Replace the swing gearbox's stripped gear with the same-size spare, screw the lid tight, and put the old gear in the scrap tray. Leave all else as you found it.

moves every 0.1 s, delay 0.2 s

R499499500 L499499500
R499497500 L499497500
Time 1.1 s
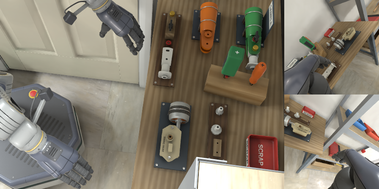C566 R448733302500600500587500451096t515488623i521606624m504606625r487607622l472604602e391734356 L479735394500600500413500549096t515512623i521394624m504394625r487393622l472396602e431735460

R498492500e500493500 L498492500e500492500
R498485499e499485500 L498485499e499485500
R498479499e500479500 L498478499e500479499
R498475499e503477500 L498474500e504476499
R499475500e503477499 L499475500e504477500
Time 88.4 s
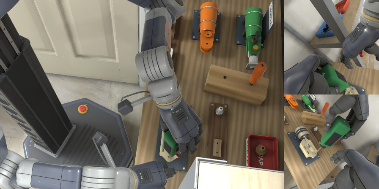C566 R499735291500600500595500530081t515499625i524595625m506595625r490540566l479539560e411723294 L515719312499600496439502579036t516479624i522428626m504428625r487438620l472433610e511705404

L499502501
L499497501
L498491501
L498489501
L498490501
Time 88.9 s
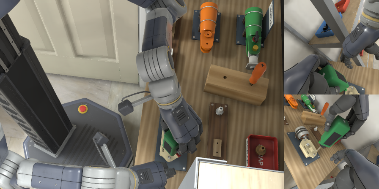C566 R499735291500600500595500530081t515499625i524595625m506595625r490540566l479539560e411723294 L516719312498600497439501579036t515479624i522428626m504428625r487437621l472433610e512705403

hold
R499500501
hold
hold
hold
hold
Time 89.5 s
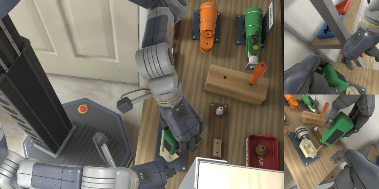C566 R499735291500600500596500530081t515499625i524595625m506595625r490540566l479539560e411723294 L515716312498600497439501579036t515479624i522428626m504428625r487437621l472433610e513704402

hold
hold
L499498501
hold
hold
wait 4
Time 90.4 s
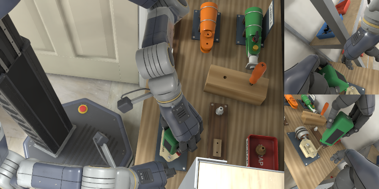C566 R499735291500600500595500530081t515499625i524595625m506595625r490540566l479539560e411723294 L515716312498600497439501579036t515479624i522428626m504428625r487437621l472433610e513704402

hold
L499499501
L499500501
L499501500
L499502500
L498504500
L498505500
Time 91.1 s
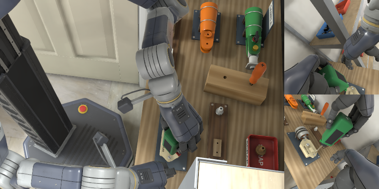C566 R499735291500600500595500530081t515499625i524595625m506595625r490540566l479539560e411723294 L515717312498600497439501579036t515479624i522428626m504428625r487437621l472433610e513704402

L499505500
L499505501e499501504
L499506501e499501504
L499505501
L499506501
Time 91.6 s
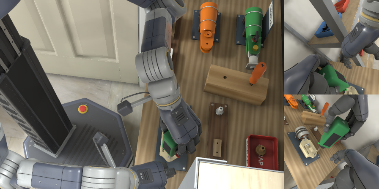C566 R499735291500600500595500530081t515499625i524595625m506595625r490540566l479539560e411723294 L515720312498600497439501579036t515479624i522428626m504428625r487437621l472433610e511705403

hold
hold
hold
hold
hold
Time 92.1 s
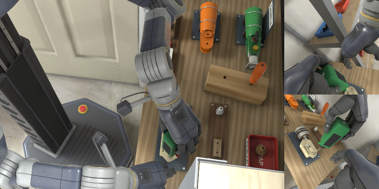C566 R499735292500600500595500530081t515499625i524595625m506595625r490540566l479539560e411723294 L515720312498600496439502579036t515479624i522428626m504428625r487437620l472433610e511705404

hold
hold
hold
L499506501
hold
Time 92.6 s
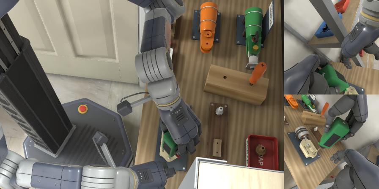C566 R499735292500600500595500530081t515499625i524595625m506595625r490540566l479539560e411723294 L515720312498600496439502579036t515479624i522428626m504428625r487437620l472433610e511705404

L499506501
hold
hold
L499506501
hold
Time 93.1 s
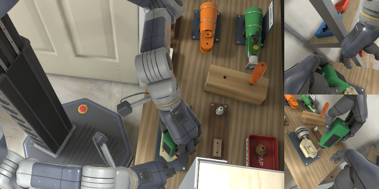C566 R499735292500600500595500530081t515499625i524595625m506595625r490540566l479539560e411723294 L515720312498600496439502579036t515479624i522428626m504428625r487437620l472433610e511705404

hold
L499506502
hold
L500506501
hold
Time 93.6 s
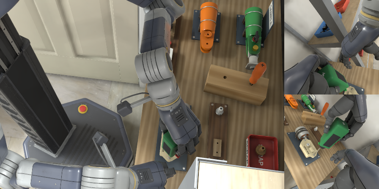C566 R499735292500600500595500530081t515499625i524595625m506595625r490540566l479539560e411723294 L515720312498600496439502579036t515479624i522428626m504428625r487437620l472433610e511706404

L499505501
hold
hold
Lt500470491r500499501
Lt496469491m500507499r500498501
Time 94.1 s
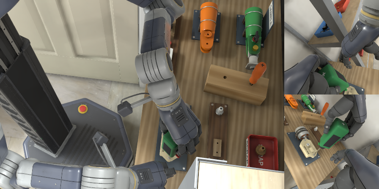C566 R499735292500600500595500530081t515499625i524595625m506595625r490540566l479539560e411723294 L515721312498600496439502579036t518479624i521428626m504429625r487438620l472433610e511706404

Lt490469490m500503500r501502500
Lt485469490i501522494m500501501r500501500
Lt482469490i502521494
Lt481469490m501501500r500498500
Lt480469489
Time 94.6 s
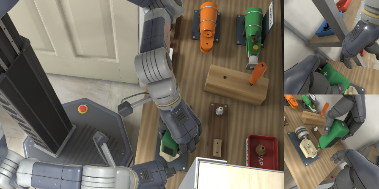C566 R499735292500600500595500530081t515499625i524595625m506595625r490540566l479539560e411723294 L516721312498600496437502578034t528479624i519428626m504433624r488438621l472433610e511706404

hold
Lt480469489r500502500
hold
L498505500
L498506500i503522494r500499500
Lm501503499r500497501
hold
Lt480470489r500500499
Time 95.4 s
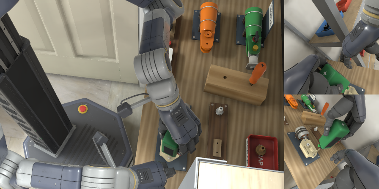C566 R499735292500600500595500530081t515499625i524595625m506595625r490540566l479539560e411723294 L515721312499600496437502577034t526479624i519427626m504432625r488438621l472433610e510706404

hold
hold
hold
hold
L498504501501502500500
L498502500501499500500
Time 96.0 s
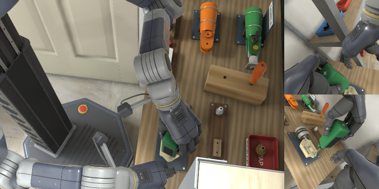C566 R499735292500600500595500530081t515499625i524595625m506595625r490540566l479539560e411723294 L515721312498600496437502577035t525479624i520427626m505431625r488437620l472433610e510706404

L499499500501494500500
L499496500501490500500
L499495500500487500500
L499495500500485500500
L500495500500484500500
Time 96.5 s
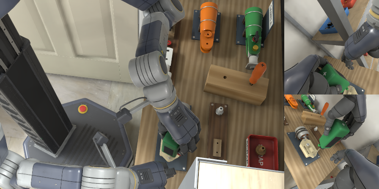C566 R499735291500600500595500530081t515499625i524595625m506595625r490540566l479539560e411723294 L515721312499600497429501571035t522479624i521427626m505430625r488437620l472433610e510706400

L500494500499484500500t489470490i499520495m500507498e502495484
L499494500499484500500e503495484
L499494501500485499500
L499493501500489499500t498470491i499517495m500509497r501505499
L499493501500493500500t502470491
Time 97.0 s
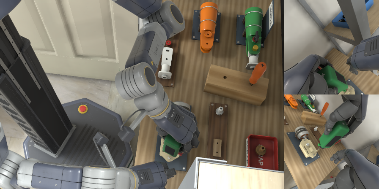C566 R499735291500600500596500530081t515499625i524595625m506595625r490540566l479539560e411723294 L515720311499600496409501541036t508479624i523429626m506427626r487434621l472433610e510706392

Lt513469491i498517495m499510497r501504499
hold
L499501501
Lt508469491i498519495r500501500
Lt503469490i499520494
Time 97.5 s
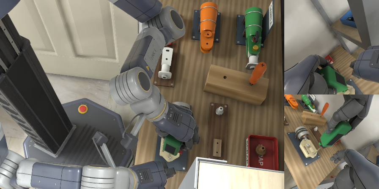C566 R499735292500600500595500530081t515499625i524595625m506595625r490540566l479539560e411723294 L515719311500600496404502530036t508479624i522430626m506427626r487435621l472433610e510705387

hold
L498497501t501469491
L498493501
L500488502
L501484505500499500500
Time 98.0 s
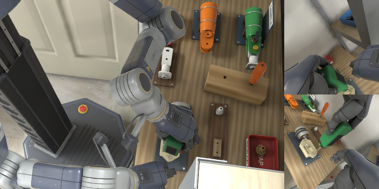C566 R499735291500600500595500530081t515499625i524595625m506595625r490540566l479539560e411723294 L516719311500600496405501530036t510479624i522429626m505427626r487436621l472433610e510705387

R500499503501500500500 L504484515t503470491r501502500
R500498507503500500500 L509489530500499500500
R501497514507502501500 L513495544499498500500e497509538
R503496523511503502500 L515499552499497500500e491512547
R505495529515504502500 L517500554499497500500e483514549
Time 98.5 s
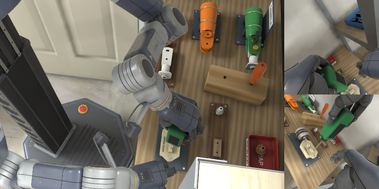C566 R499735292500600503595500530081t515499625i524595625m506595625r490540566l479539560e411723294 L518712318500600496404501529035t507479624i522430626m505427626r487435622l472433610e511704390

R505495532517504502500 L517500553499498500500e476514548
R505495533518504503500 L516500552500498500500e472514545
R505495532518505503500 L516500552500497500500t504470491i499518495r501504499e467513541
R505495532518505502500 L514500546e467509532
R505495533518505502500 L510500535500498500500e474506522
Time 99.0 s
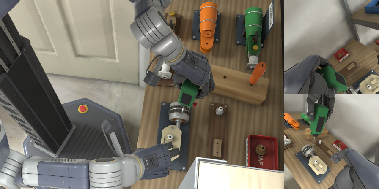C566 R502732309496595530597497522081t515499625i524595625m506595625r490540566l479539560e413723294 L527713346500600494403502524035t506479624i522430626m505427626r487435622l472433610e500712416

R504496533518505503500 L506499521e486504512
R504496532518504503500 L502499509e495501505
R507496531518504502500 Le500500502
R510496529517505502500 L499499499
R518498526516505502500
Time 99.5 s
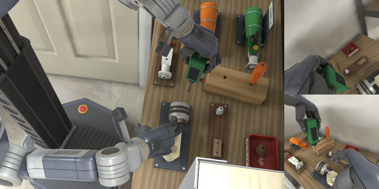C566 R505729328495579561599496512081t515499625i524595625m506595625r490540566l479539560e412724299 L533713362500600493402502522035t505479623i523431626m506427626r488435622l472433610e488715427

R530499521516504502500
R538500516515503502500
R543500511513504502500
R539500507510504501500 Lt504470491r500504499
R527500505506503500500
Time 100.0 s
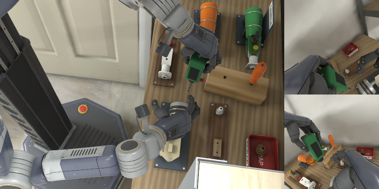C566 R519728342497557582600499504081t515499625i524595625m506595625r490540566l479539560e419722292 L533713362500600493402502522035t505479623i523431626m506427626r488435622l472433610e488715427

R514500503503502500500
hold
R499498499500500499500
R498499499
hold
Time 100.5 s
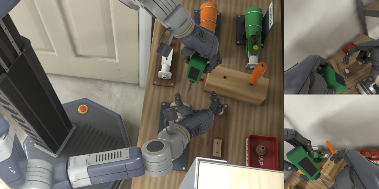C566 R532728345500547588600501500081t515499625i524595625m506595625r490540566l479539560e430719286 L533713362500600493402502522035t504479623i523431626m506427626r487435622l472433610e488715427

R499500500
hold
L499499500
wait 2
R495506512500506500500
R492512525500511500500
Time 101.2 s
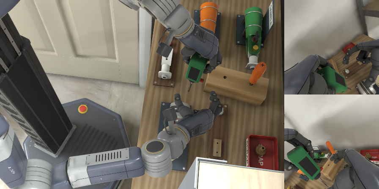C566 R532728345500547588600500500081t515499625i524595625m506595625r490540566l479539560e430719286 L533714362500600493402502522035t503479623i523431626m506427626r487435622l472433610e488715427

R492513531500512500500
R494511528500510500500
R493508519
R492503510
R490500505
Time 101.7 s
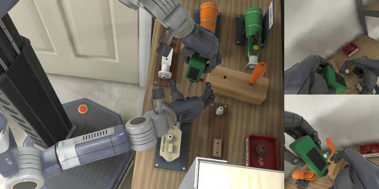C566 R530733358514547587599501483081t515499625i524595625m506595625r490540566l479539560e423722295 L533713362500600493402502522035t503479623i523431626m506427626r487435622l472433610e488715427

R488500505500500499500
R490499504 Lt507470492i498516495
R494499503
R498499500
R500498497i500497501
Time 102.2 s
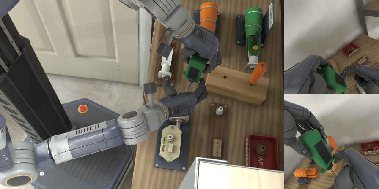C566 R526734361515547587598500483082t515499625i524597625m506595625r490540566l479539560e418724299 L533714362500600494402501522035t503479623i522432626m506427626r487435622l472433610e488715426

R505495487
R508490476i500496501e508498488
R505486469i500499500e504498489
R500484468i500501500e500499494 Lt508470492
R497489480e499500497
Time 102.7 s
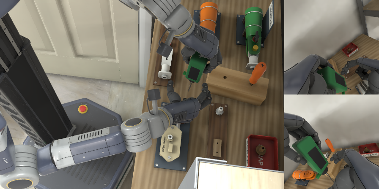C566 R528731354515547587599500483080t515499625i524593626m506595625r490540566l479539560e419723297 L533714362500600493402502522035t503479623i522431626m505427626r487435622l472433610e488715426

R497495493
hold
hold
hold
hold
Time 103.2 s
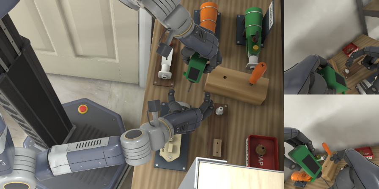C566 R528727346515547587599500483081t515499625i524595626m506595625r490540566l479539560e419723295 L533714362500600493402502522035t504479623i522431626m505427626r487435622l472433610e488715427

R499500499
hold
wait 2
R492499499498500500500 L500498501500502500500
R483498497496498500500 L502497502500505500500
R471498494492496499500 L505496504500509499500
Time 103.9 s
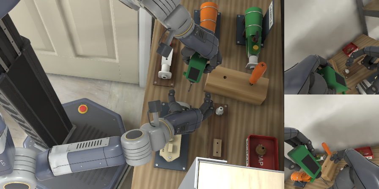C566 R528728346515547587599500483081t515499625i524595626m506595625r490540566l479539560e419723295 L533714362500600493402502522035t504479623i522431626m505427626r487435622l472433610e488715427

R461498491487495499500 L507496505500513499500
R457498488484494499500 L509495506500516500500
R459498485483493499500 L511494507499517500500e502491516
R469500478483493499500 L513494508499518499500e503490517
R481502472482492499500 L513495507500518499500
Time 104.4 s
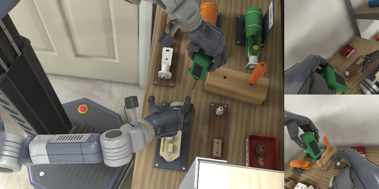C566 R512728342510562578599496490081t515499625i524595626m506595625r490540566l479539560e407724309 L537712364499600494409502541035t504479623i522431626m505427626r487435622l472433610e488713431

R490503467482492499500 L513496506500519500500
R495503464483493499500 L512496506500519500500
R495504465483493499500 L511496507500518499500
R495503466482493499500 L511498507500518499500
R495503467482493499500 L511499507500518499500t506469491
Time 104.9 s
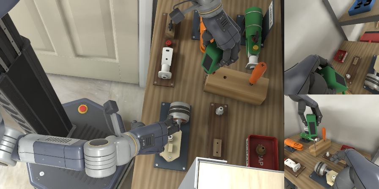C566 R502730326503584554600493505081t515499625i524595626m506595625r490540566l479539560e407724310 L544711368497600494428502570035t504479623i522431626m505427626r487435622l472433610e491708438

R496504466483493499500 L512500507500519499500
R496504465483493499500 L512500507500519499500
R496504466483493499500 L512501507500518500500
R495504469484493499500 L511500507500518500500e515486504
R495504472486494499500 L511500507500519499500e516485503
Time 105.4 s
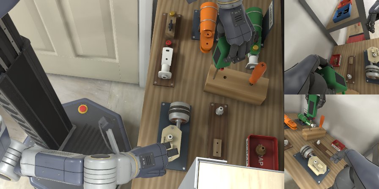C566 R501732308500596527598495519081t515499625i524595626m506595625r490540566l479539560e412724301 L551711372496600494454503589035t504479623i522431626m505427626r487435622l472433610e496702442

R496503480490496499500 L512500507500519499500e517485500
R498501488493498499500 L512500507500518499500e518486498
R498500494 L510500506500516499500e517487497
L508500505500514500500e515488496
R498499500500500500500 L505499504500510500500e511490497
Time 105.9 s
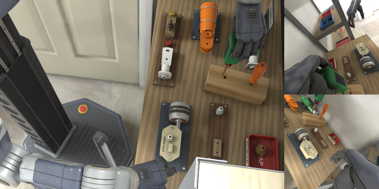C566 R499734292500600501595500530081t515499625i524595626m506595625r490540566l479539560e412724299 L559712376495600496491504600035t504479623i522431626m505427626r487435622l472433610e505695442

L503498502500506499500
hold
R499500500 L499498500500501500500
hold
hold
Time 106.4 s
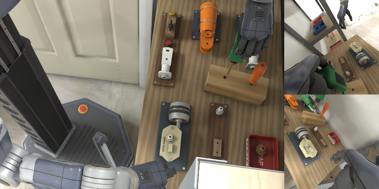C566 R499734291500600500595500530081t515499625i524595626m506595625r490540566l479539560e412724299 L562712378495600497508504600035t504479623i522431626m505427626r487435622l472433610e510691441

hold
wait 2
L497498499
hold
L498498500
hold
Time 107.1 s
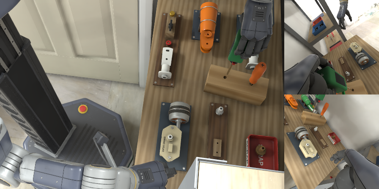C566 R499735291500600500595500530081t515499625i524595626m506595625r490540566l479539560e412724299 L562712378494600497508504600035t504479623i522431626m505427626r487435622l472433610e510691441

hold
L498501499501500500500
L497505498
L496511498
L496516499
L497524499
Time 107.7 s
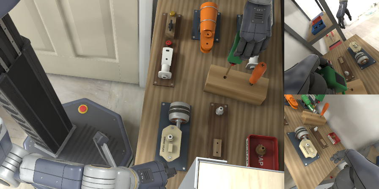C566 R499735291500600500595500530081t515499625i524595626m506595625r490540566l479539560e412724299 L562715378494600497508503600035t504479623i522431626m505427626r487435622l472433610e510691441

L498528499501500499500
L498531501t513469492i499517495m499510497
L498539502e491512497
L501539503e492511498
L503516501t510469491r501500500e496505499
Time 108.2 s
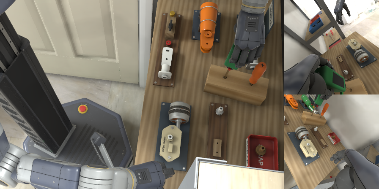C566 R498734291501600500595499530081t515499625i524595626m506595625r490540566l479539560e412723299 L561724377497600498509503600034t501478622i522432625m505426625r487435621l472433610e506696440

L499501501t506469491i498519494m500510497r500497501e499500500
hold
Lt504470491r500498500
hold
L500500500t504477494i499514496m500508498r501500500
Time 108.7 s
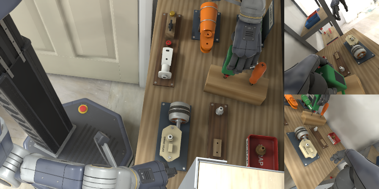C566 R499734291500600500595500530081t515499625i524595626m506595625r490540566l479539560e413724298 L561733378495600498508502600035t506479623i522430626m505426626r487436622l472433610e504699439

Lt503492499i500505499m500503499r500501500
Lt502501500i500499500m500499500r500500501l500499500
Lt502502500i500498500m500498500r500498500l500497500
Lt501503500i500497500m500497500r500496500l500496500
Lt500504500i500496500m500496500r500496500l500495500
